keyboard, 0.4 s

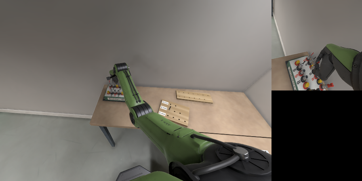R -158 556 578, -4 100 7, -52 -8 85, 0, tips 17 37 106, 19 52 108, 7 44 68, -10 41 60. Base. Head -17 49. Camera 755, 0 75 66, 100 0 0

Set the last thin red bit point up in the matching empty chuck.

> a11 f25 i3 q2 j1
